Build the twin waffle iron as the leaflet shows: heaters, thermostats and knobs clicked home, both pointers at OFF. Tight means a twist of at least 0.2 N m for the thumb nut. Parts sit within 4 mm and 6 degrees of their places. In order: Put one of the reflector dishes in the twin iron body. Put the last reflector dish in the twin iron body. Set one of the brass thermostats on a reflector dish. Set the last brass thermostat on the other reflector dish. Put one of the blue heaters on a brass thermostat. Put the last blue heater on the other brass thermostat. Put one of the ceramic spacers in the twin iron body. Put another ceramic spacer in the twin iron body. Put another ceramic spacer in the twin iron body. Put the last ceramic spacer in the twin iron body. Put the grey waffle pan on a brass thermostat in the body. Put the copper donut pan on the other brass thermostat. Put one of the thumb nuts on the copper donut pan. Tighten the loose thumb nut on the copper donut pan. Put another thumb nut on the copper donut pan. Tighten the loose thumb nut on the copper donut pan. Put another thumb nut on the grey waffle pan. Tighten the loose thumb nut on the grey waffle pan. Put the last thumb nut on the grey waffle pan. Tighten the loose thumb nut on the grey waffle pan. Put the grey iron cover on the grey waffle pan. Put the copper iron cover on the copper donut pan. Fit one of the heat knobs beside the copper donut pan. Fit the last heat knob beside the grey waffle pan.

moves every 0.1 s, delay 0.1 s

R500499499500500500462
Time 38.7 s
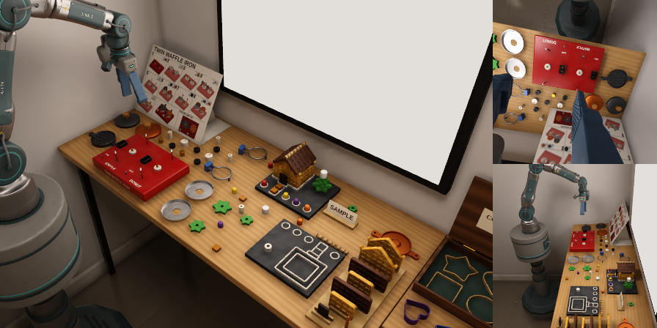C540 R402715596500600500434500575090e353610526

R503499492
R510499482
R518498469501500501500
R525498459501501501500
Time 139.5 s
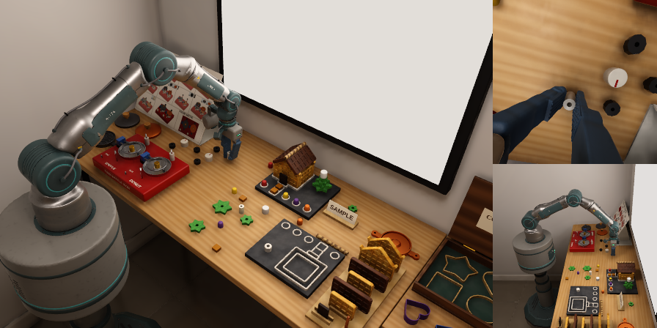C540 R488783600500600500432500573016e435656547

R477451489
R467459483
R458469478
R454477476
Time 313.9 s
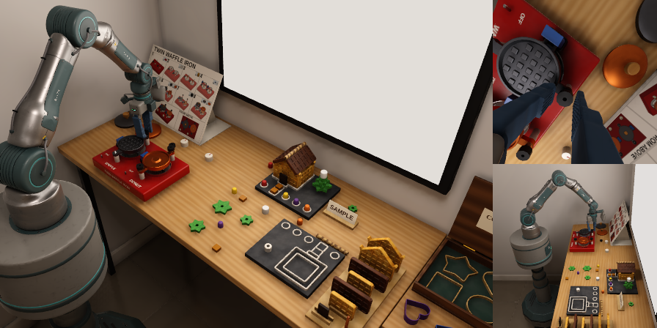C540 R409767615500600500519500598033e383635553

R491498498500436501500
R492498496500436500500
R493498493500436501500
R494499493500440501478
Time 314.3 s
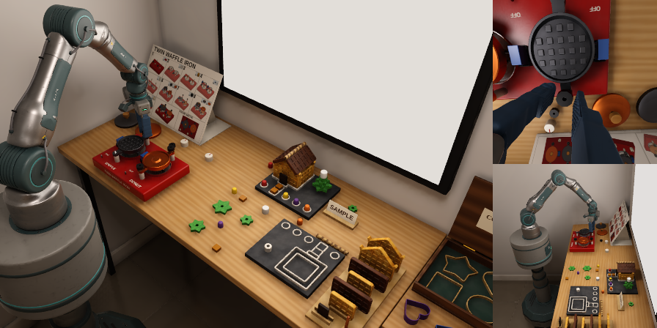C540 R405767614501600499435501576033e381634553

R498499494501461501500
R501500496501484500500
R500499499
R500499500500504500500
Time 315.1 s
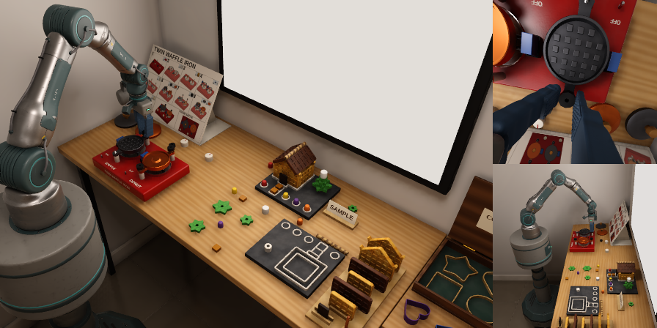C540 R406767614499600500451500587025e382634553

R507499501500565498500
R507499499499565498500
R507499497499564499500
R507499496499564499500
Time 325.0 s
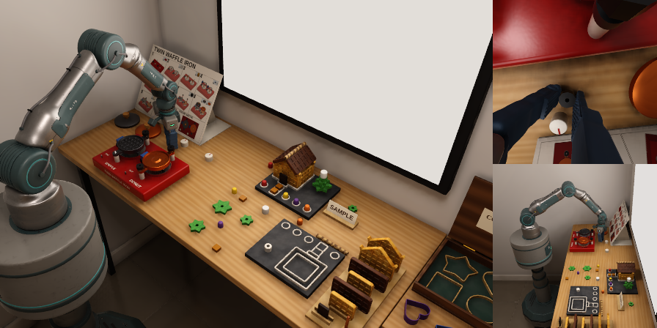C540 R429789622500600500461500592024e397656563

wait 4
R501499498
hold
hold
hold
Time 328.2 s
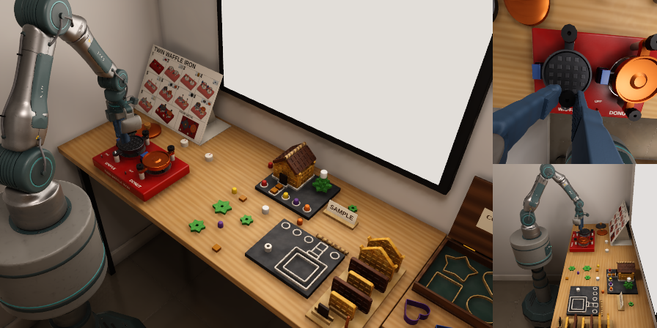C540 R391760586500600500569500428024e372618535

R486506485500476501500
R492508490500486500500
R496506495500494500500
hold
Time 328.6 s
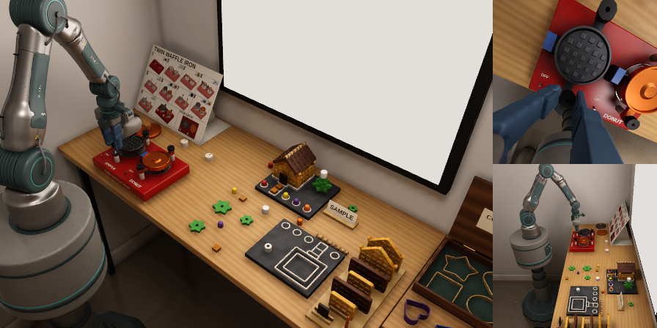C540 R387763582500600500584500446024e371618535

hold
R500499499500500500500
R500499499
R500500499
R499503499
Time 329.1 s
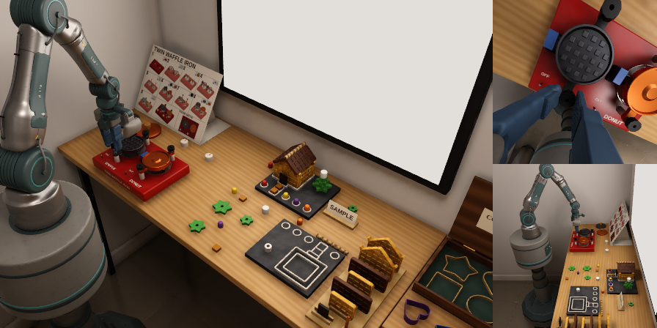C540 R387763582500600500585500447024e371618536

R499505499
R499506499
R499505499
R499505498
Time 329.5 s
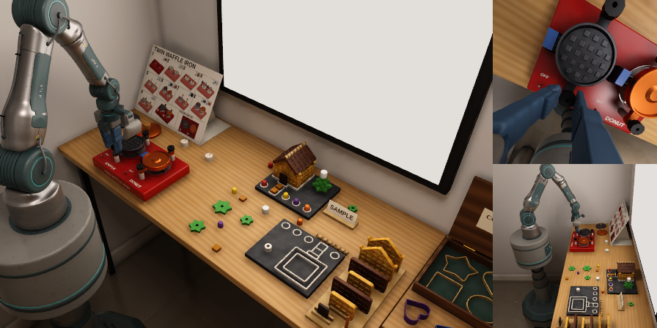C540 R387766582500600500585500447024e372619538

R500504498
hold
R501500499501499500500
hold
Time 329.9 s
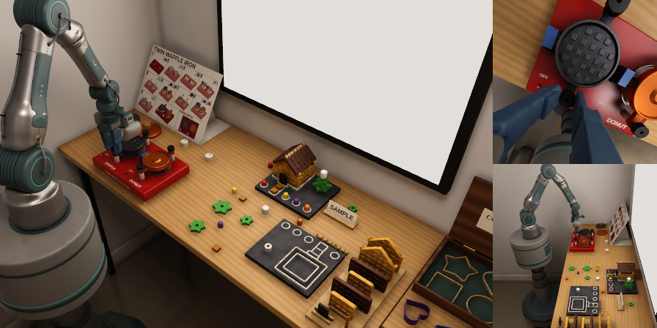C540 R387767582500600499585500447024e372620539

hold
R499499497500525500500
R496499495500549500500
R494499495500563500500
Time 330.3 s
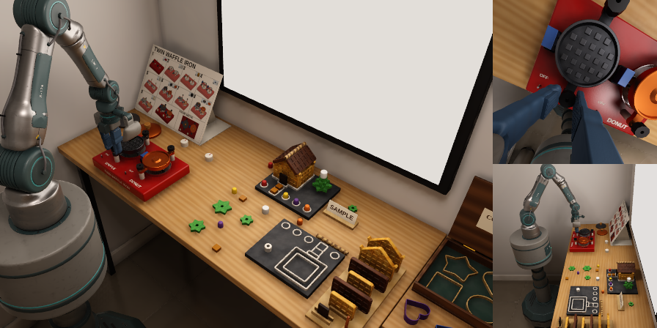C540 R386767582500600500572500431024e371620538

R493499496500564500500
R493499497500563500500
R493499498500563500500
R493499500500563500500
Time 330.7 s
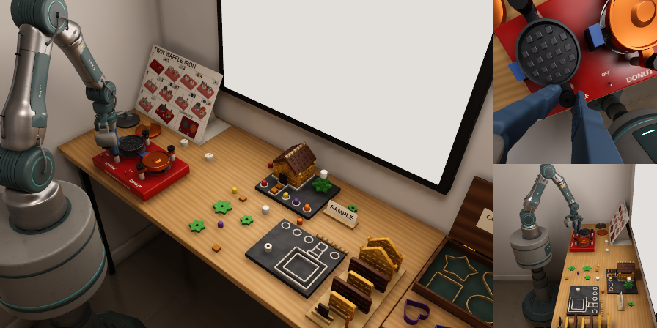C540 R384767581500600500493500400024e370619538

R493499501500563500500
R494499503500563500500
R495499504500563500500
R496499505500563500500
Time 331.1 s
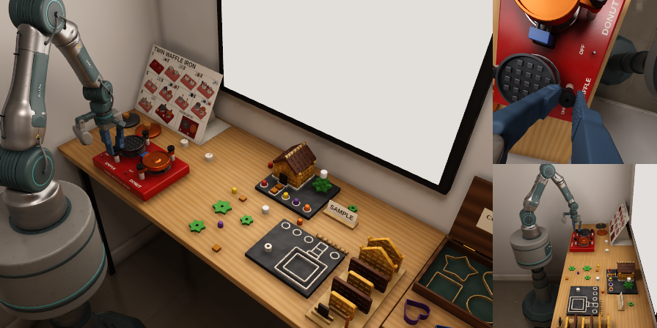C540 R381767582501600500418500442024e369619539

R498499505501563500500
R499499506501563500500
R501499506501563500500
R502499505501564499500
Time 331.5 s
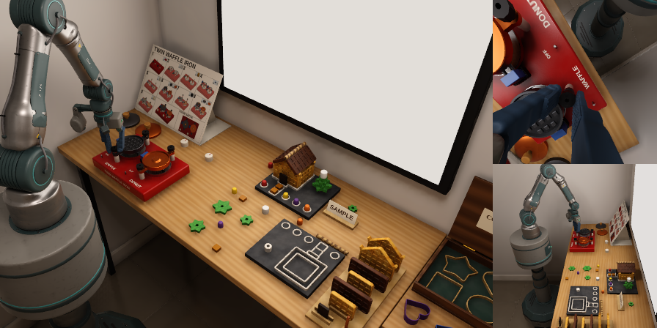C540 R381767585500600499403500526024e369620540

R503499505500560499510
R501499504500539499508
R499499503500516499500
hold
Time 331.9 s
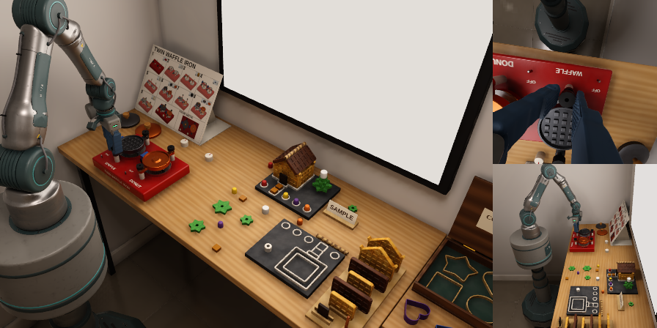C540 R382767587499600499441500581034e369621541

R500499499501496499500
R498499496501475500500
R496499493500452500500
R495499491500439501500
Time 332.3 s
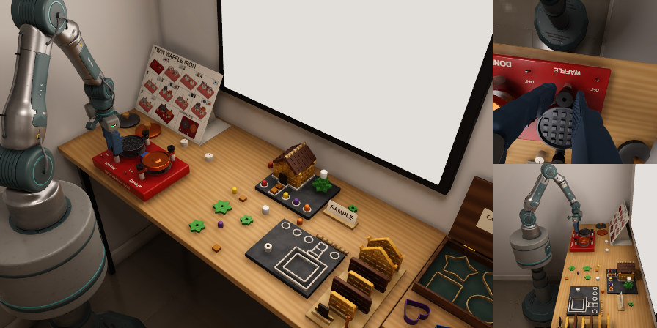C540 R381767587500600500426500567033e368621541

R497499490500437501500
R499499490500437501500
R501499490500437500500
R503499490500437500500
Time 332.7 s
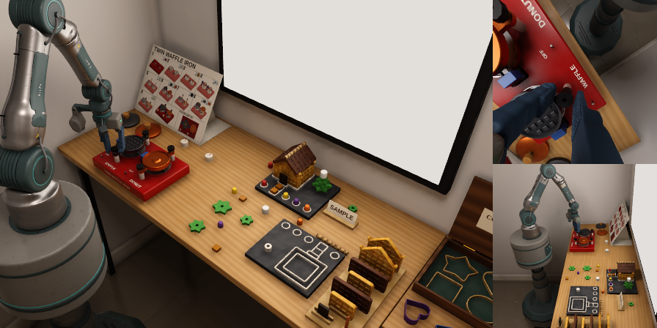C540 R380767584500600500401500485033e368620539

R505498491500437501500
R506498493500437501500
R507499494500437501500
R508499496500437500500
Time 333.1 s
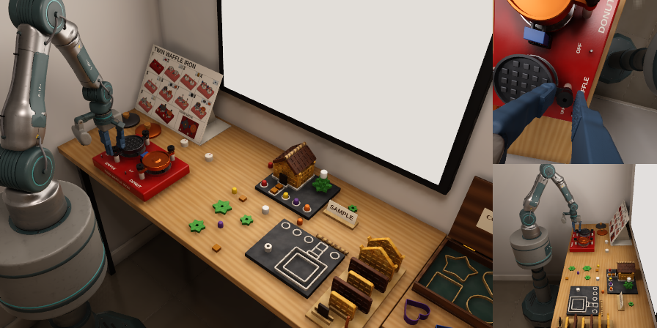C540 R382767581500600500448500415033e369619538

R509499497500437500500
R508499499501437500500
R508499501501437501500
R507499503500436500500
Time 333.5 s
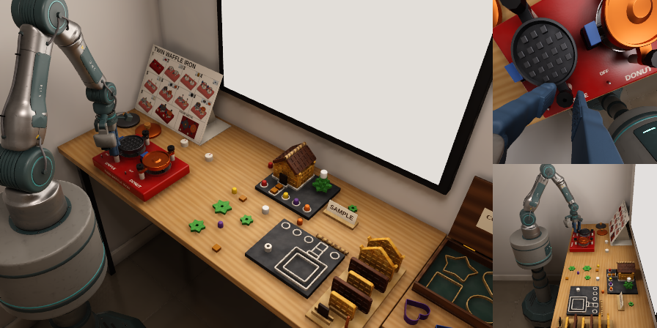C540 R385767580500600500533500405033e371619538

R506499504500440500478
R502499504500461500500
R499500502
hold
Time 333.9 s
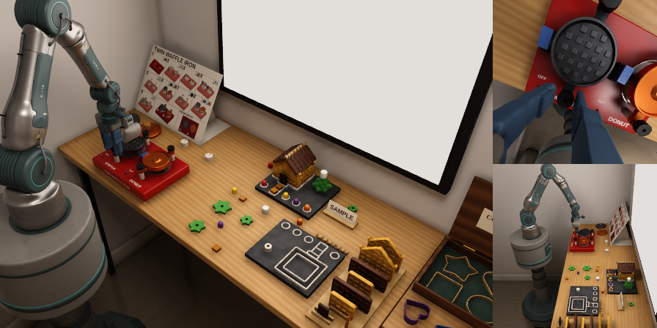C540 R387767582500600500585500447027e372620539

R499499498501504500500
R498499496501524500500
R496499495501547500500
R494499494500561500500
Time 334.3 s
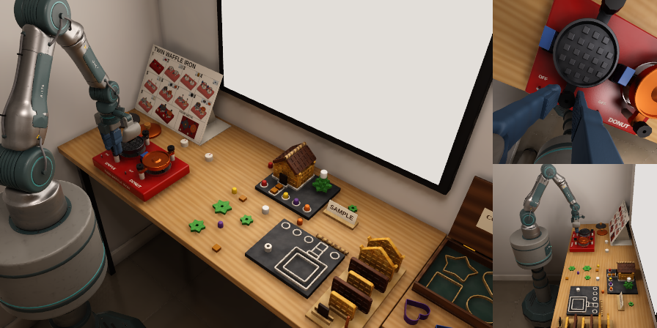C540 R386768582500600500572500431025e371620539

R493499495500563500500
R492499497500563500500
R492499499500563500500
R492499500500563500500
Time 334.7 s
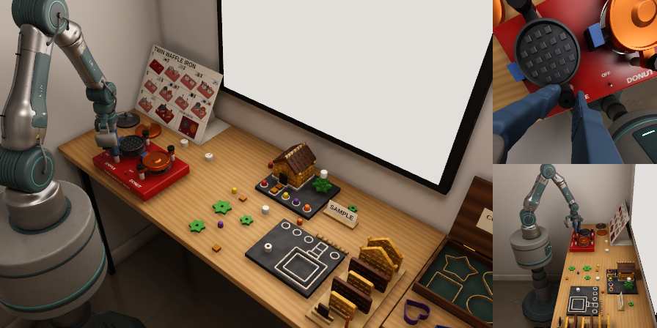C540 R384768581500600500492500400025e370619538

R493499502500563500500
R494499503500563500500
R495499505500563500500
R496499506500563500500
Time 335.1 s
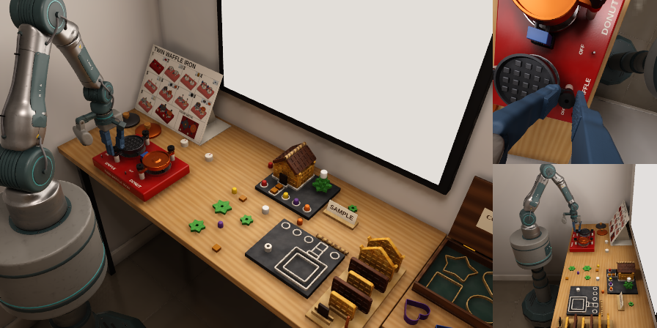C540 R381768582500600499418500443025e369620539

R498499506501563499500
R500499506501563499500
R501499506500563499500
R503499506500563499500
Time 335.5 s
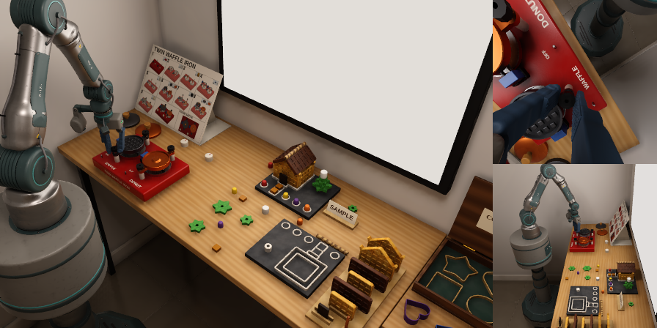C540 R381768585499600500404499527025e369621540

R504499505500559499500
R503499503500538498500
R501499501500516498500
hold
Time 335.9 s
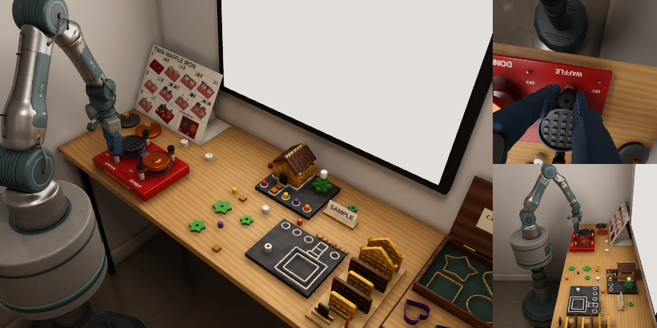C540 R382768587499600500441500581025e369621541

R500499499
hold
R499498500500499500510
R499498501500499500508
R498497502
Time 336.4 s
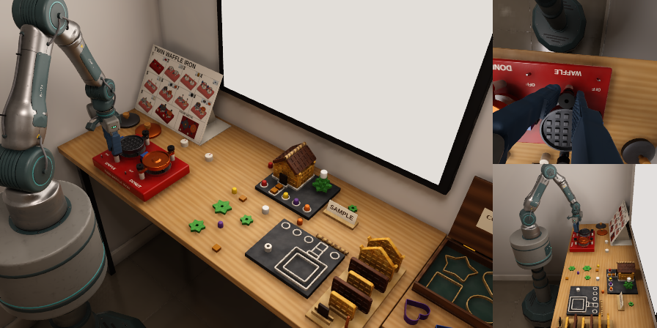C540 R382768587499600500442500581025e369621541

hold
R498498498500486500500
R497499494500463500500
R496499491500445500500
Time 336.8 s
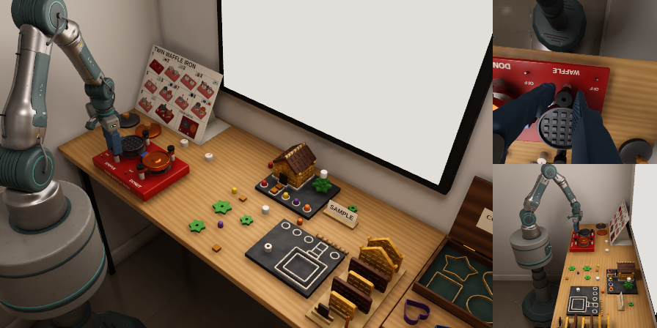C540 R381767587500600500432500573033e369621541

R496499490500438500500
R498499490500437501500
R500499490500437501500
R502499490500437501500
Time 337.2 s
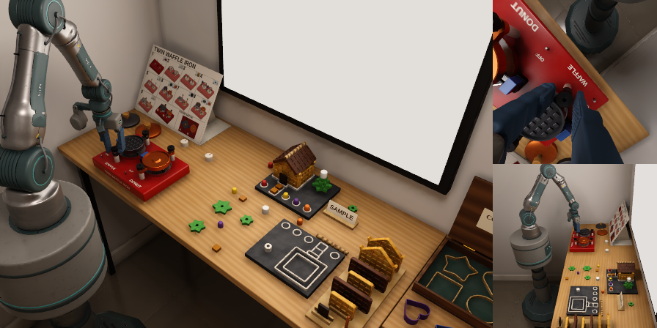C540 R380767584500600500400500497033e368620540

R503498490500437500500
R505498492501436500500
R507499493500436500500
R508499495500437501500
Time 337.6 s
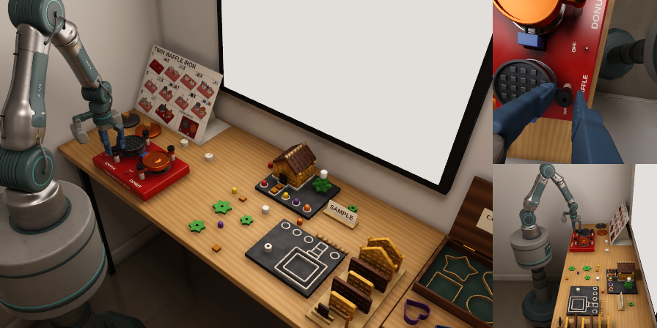C540 R381767581500600501439501421033e369619538

R508499497500437501500
R509499499500437500500
R508499500500437500500
R508499502500437500500
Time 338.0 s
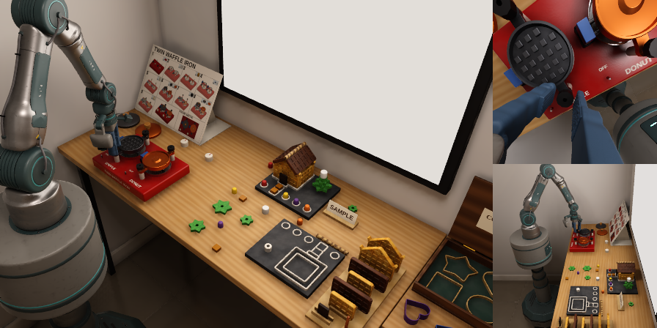C540 R385767580500600500522500403033e371619538

R507498503501437500500
R505499504501450500477
R500500503500473500500
hold
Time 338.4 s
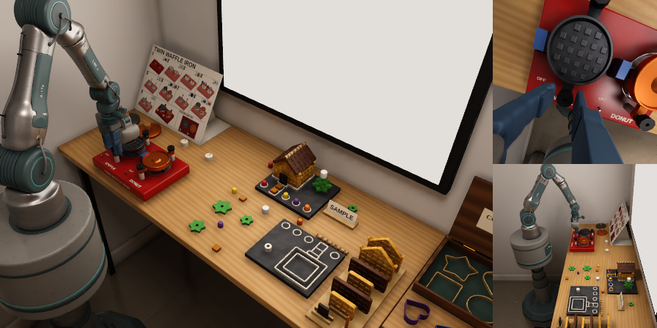C540 R387767582500600500584500445030e372620539

hold
R499499497501514500500
R497499495501537500500
R495499494500556500500
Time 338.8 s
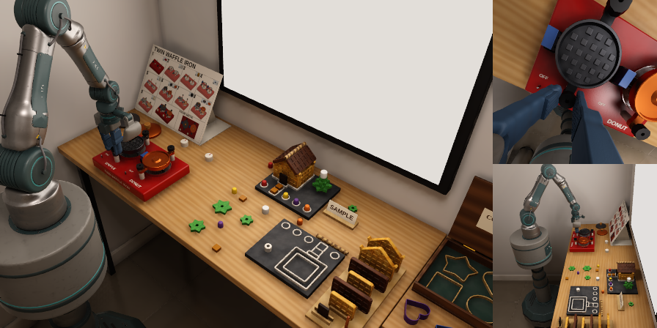C540 R386768582500600500578500438024e372620539

R494499494500563500500
R493499495500563500500
R493499497500563500500
R492499499500563500500
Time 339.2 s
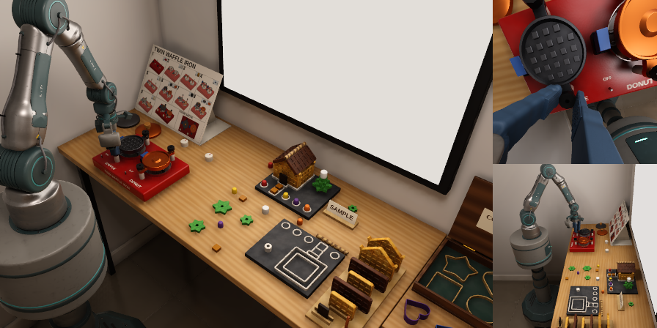C540 R384768581500600500504500400024e370619538

R493499500500563500500
R493499502500563500500
R494499503500563500500
R495499504500563500500
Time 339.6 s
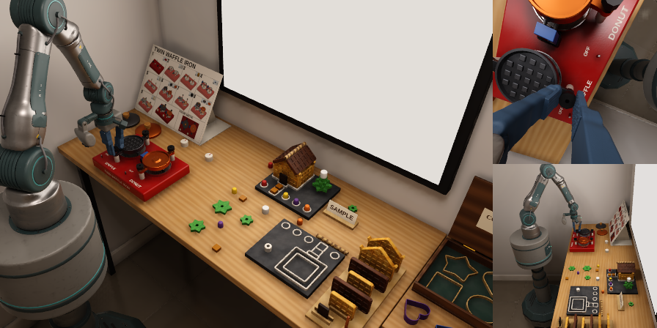C540 R382768582501600500425501434024e369620539

R496499505500563500500
R498499506500563500500
R500499506500563500500
R501499506500563500500
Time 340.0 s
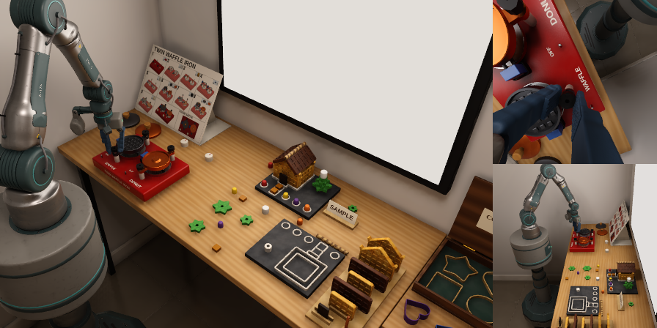C540 R381768584500600500401500515024e369620540

R503499505500564499500
R502498505500550499510
R500497504500527499509
hold
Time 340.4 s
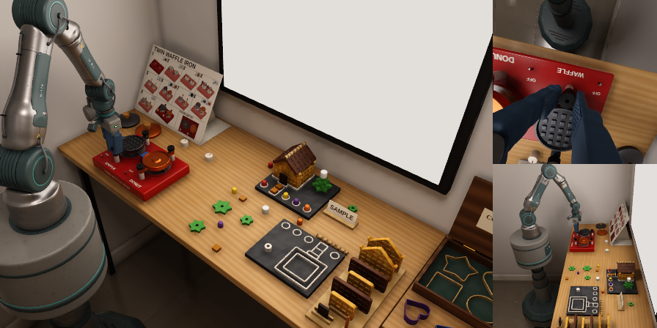C540 R382768587499600500439500580025e369621541

hold
R499499498501486500500
R497499495501463501500
R495498492500445501500
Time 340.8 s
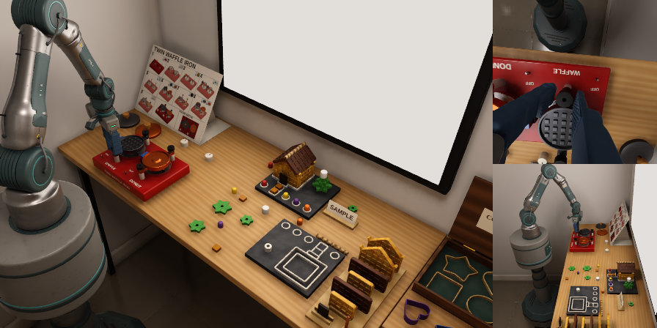C540 R381767587500600500432500573033e369621541

R496498490500438500500
R498499490500436500500
R500499490500436500500
R502499490500437501500
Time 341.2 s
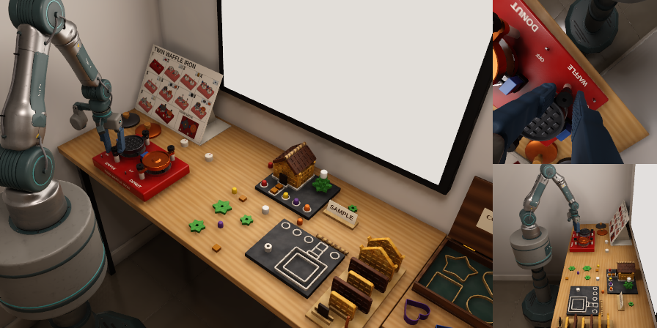C540 R380767584500600500400500496033e368620539

R504498491500437501500
R506499492500437501500
R506499493500437500500
R507499495500437500500
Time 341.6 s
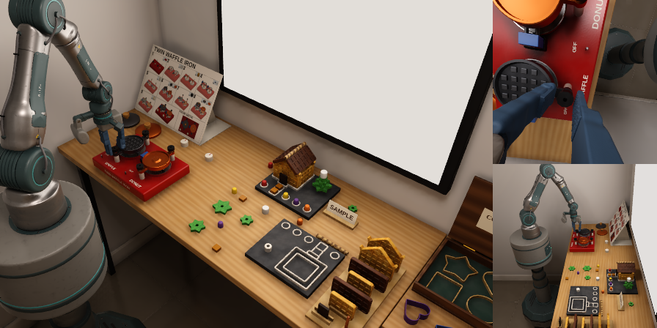C540 R381767581500600500439500421033e369619538

R508498497500437500500
R509499498500437500500
R509499500500437500500
R508499502500436501500
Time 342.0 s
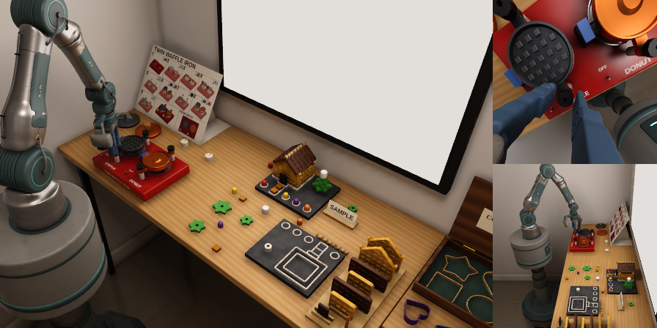C540 R385767580500600500522500402033e371619538

R507499504500436501500
R504499504501450500478
R500500502501474500500
R498500500
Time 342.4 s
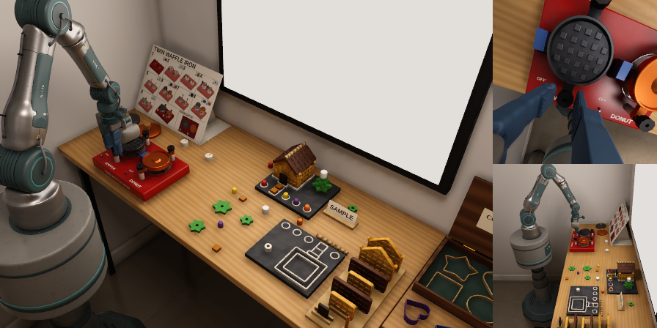C540 R387767582500600500584500445033e372620539

hold
R499499498500513500500
R497499496500537500500
R495499495500556500500
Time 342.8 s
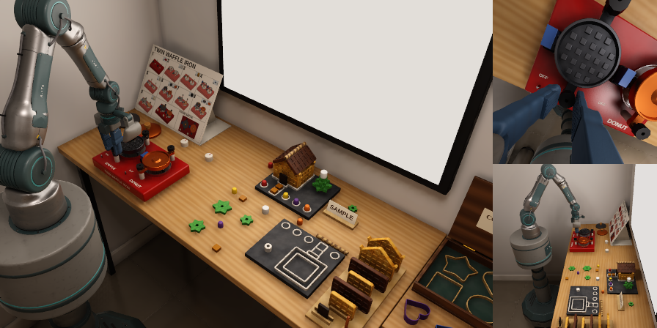C540 R386768582500600500578500438025e372620539

R494499495500563500500
R493499497500563499500
R493499498500563499500
R493499499500563500500
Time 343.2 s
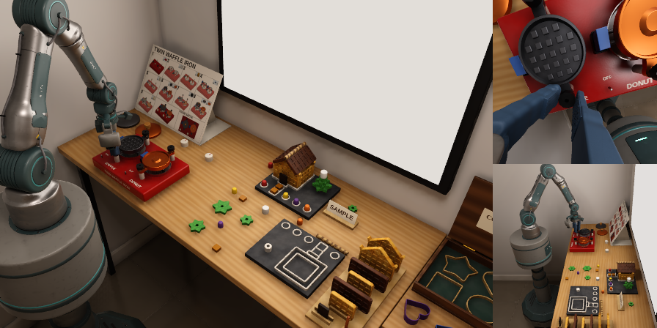C540 R384768581500600500503500400025e370619538

R493499501500563500500
R494499502500563500500
R495499503500563500500
R496499504500563500500
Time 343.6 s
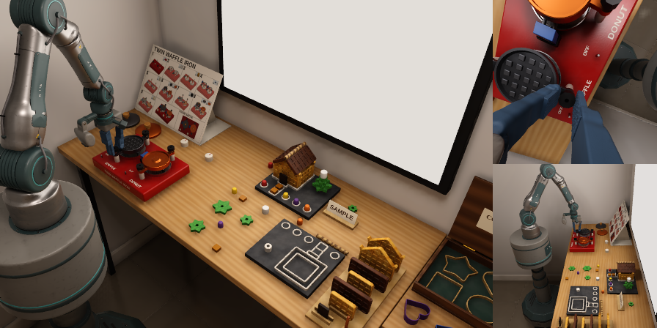C540 R381768582500600500425500434025e369620539

R497499505500563500500
R499499505500563499500
R500499506500563499500
R502499505500563499500
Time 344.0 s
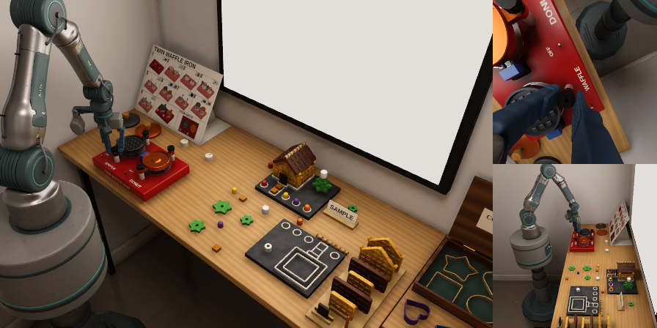C540 R381768585500600499401500515025e369621540

R503499505500563499500
R503499503500550499500
R502498501500527499500
hold
